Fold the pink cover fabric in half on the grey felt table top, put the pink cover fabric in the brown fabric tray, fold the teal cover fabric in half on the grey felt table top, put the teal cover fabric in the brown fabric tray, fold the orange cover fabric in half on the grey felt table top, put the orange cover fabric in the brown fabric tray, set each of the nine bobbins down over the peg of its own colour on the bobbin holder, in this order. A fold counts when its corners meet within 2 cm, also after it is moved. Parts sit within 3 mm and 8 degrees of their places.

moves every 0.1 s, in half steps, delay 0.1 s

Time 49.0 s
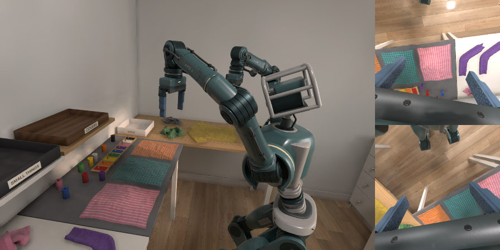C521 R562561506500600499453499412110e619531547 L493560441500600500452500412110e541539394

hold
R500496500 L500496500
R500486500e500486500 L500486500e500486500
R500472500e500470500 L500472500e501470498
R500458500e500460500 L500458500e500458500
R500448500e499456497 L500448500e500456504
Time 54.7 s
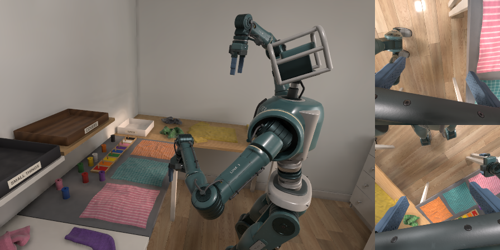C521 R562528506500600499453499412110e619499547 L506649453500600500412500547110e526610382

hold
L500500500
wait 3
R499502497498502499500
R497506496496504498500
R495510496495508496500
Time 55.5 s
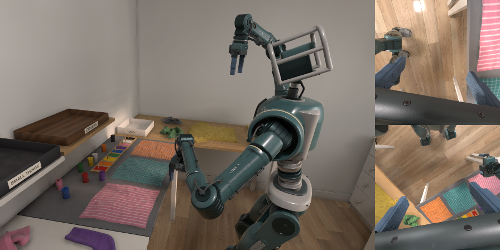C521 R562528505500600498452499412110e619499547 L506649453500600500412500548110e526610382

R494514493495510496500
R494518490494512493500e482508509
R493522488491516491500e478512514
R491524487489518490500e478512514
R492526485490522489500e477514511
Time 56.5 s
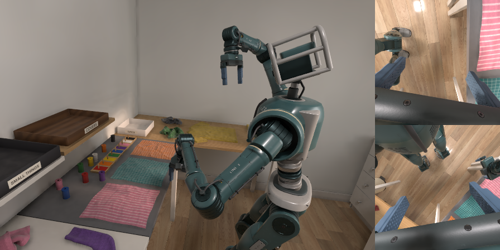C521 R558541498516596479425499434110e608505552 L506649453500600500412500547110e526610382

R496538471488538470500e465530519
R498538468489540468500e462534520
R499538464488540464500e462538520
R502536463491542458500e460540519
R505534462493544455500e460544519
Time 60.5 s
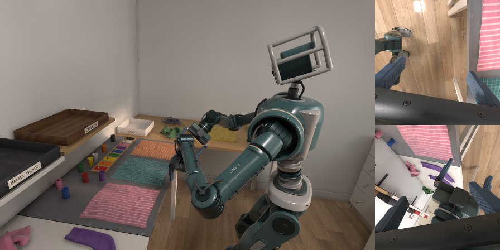C521 R508620476442567455580555479110e582608557 L506649453500600500412500547110e526610382

R533576542519524456500e494506488
R537564539518522458500e495506487
R537554538516520461500e497506488
R538544536516518466500e498504490
R537538533517516468500e498504490
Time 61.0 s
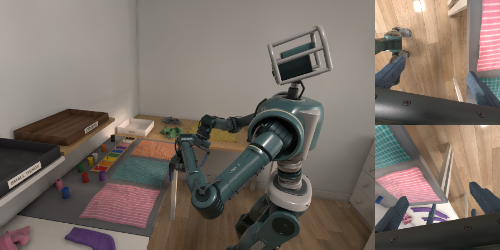C521 R517639487467592478591524466110e581610554 L506649453500600500412500547110e526610382

R535532530516514472500e497504492
R533526524512512475500e497504492
R529518523512510479500e499504493
R524514520510508483500
R521512517510508485500
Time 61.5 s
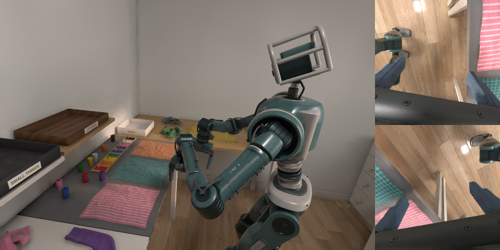C521 R526647495490599493590506457110e581612552 L506649453500600500412500547110e526610382

R516508512508506488500
R512504508504504491500
R508504506503502495500
hold
R502500501
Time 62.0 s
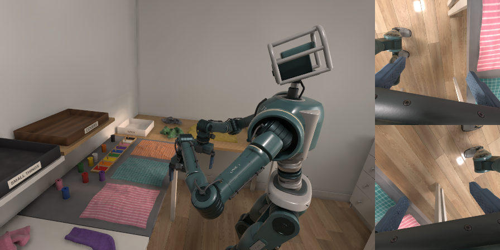C521 R530649498500600499588500453110e580612551 L506649453500600500412500547110e526610382

hold
R500500500
hold
B502500501
B509501506
R500500500501500498500 B520502512
B531503519
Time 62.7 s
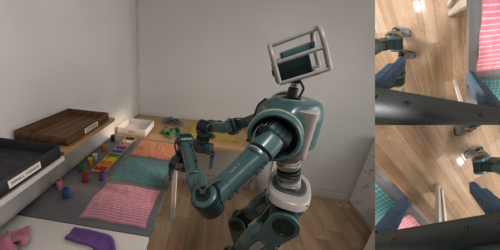C521 R529649498499600500588500453110e579612552 L506649453500600500412499547110e525610382

B541503525
B550504531
B557506536
B562507539
B565507540
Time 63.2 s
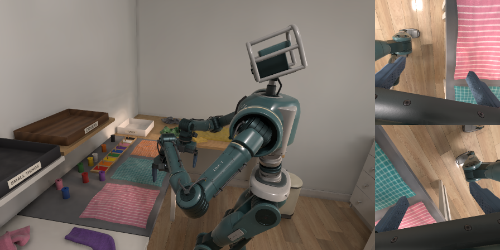C521 R505649498500600500593500463110e548612555 L485649450500600500407500538110e512610382

B566507541
B565507541
B564507540
B560506537
B553506533
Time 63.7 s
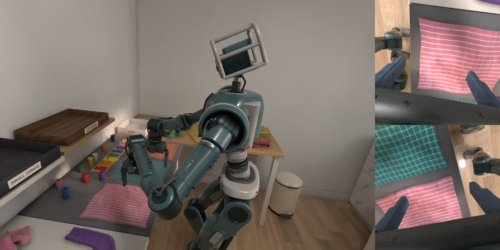C521 R467649491500600500597500477110e501612555 L455649442500600500403500523110e492610378

B545505529
B536504523
B526502517
B516501510
hold
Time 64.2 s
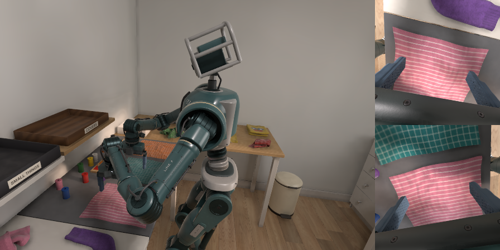C521 R443649484501600500599499487110e470612551 L436650433500600500401500513110e479610374

hold
hold
hold
hold
hold
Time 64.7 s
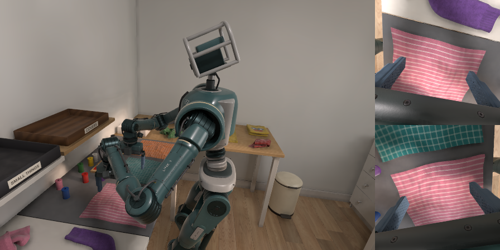C521 R442649484500600500599500488110e469612551 L435649433500600500401500513110e479610374

R500500500
hold
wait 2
R500514500500500500494e497494505 L500514500500500500494
R500528500500500500483e495490511 L500528500500500500483
R499542502e502500510 L499544502
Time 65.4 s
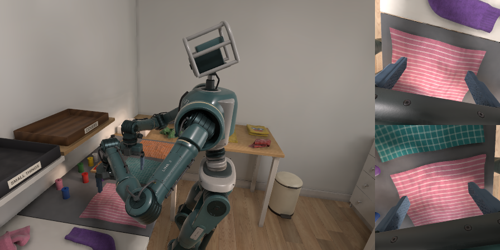C521 R442651484500600500599500488101e468611551 L435651433500600500401500513101e479610374

R499552502500500500485e511514505 L499552502500500500485
R499558502e514518502 L499556502
R499558502500500500487 L497558501500500500487
R499558502 L497558501
R499556502499500502488 L499556502500500500488
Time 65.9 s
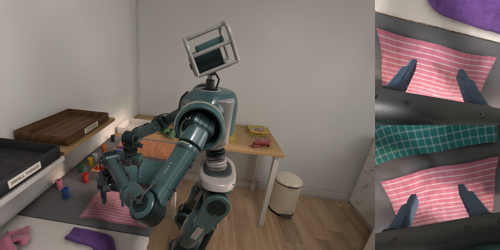C521 R441666484501600500599499488071e471614553 L434666433500600500401500513071e482614375

R500556500 L499556502
R499554502500500500494 L499554502500500500494
R500544500 L497542501
R499528502 L498528499
R499514502 L500514500
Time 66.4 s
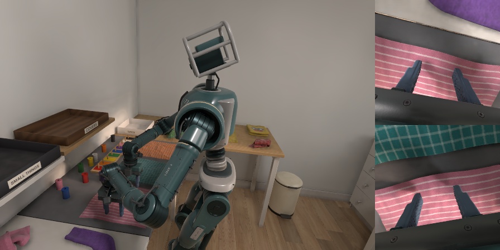C521 R441679485500600500599500488056e474618551 L434679433500600500401500512056e484618378

hold
hold
hold
R500504500 L500506500
R500510500 L500512500
R501514498 L500514500
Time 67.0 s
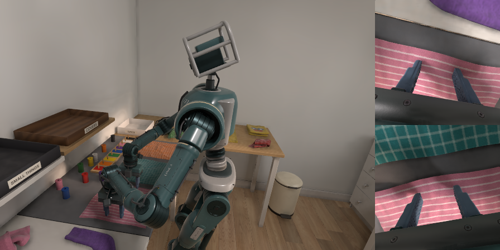C521 R441681485500600500599500488056e474619551 L434681434500600500401500513056e484619378

R501516498 L500514500
R500514500 L500514500
R500514500 L500514500
R500514500 L498514499
R500514500 L498518499
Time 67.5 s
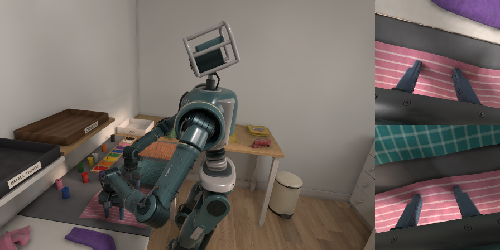C521 R441685485500600500599500488056e475620550 L434684434500600500401500513056e484620379

L498520499
hold
hold
R500510500 L498512499
R500506500500500500492 L498506499500500500493
hold
